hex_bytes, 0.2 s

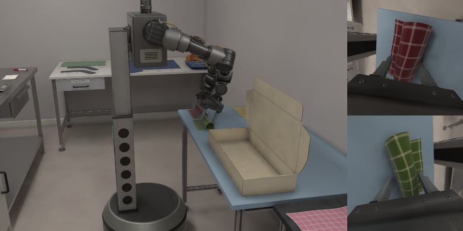R 203 742 1989, -37 93 -5, -91 -38 -16, 68. L 170 742 2188, -37 93 -6, 91 38 16, 68. Base. Camera 776, 0 34 94, 100 1 0

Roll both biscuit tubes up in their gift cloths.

7FF82080D80080080061D800800800800800800629800800800
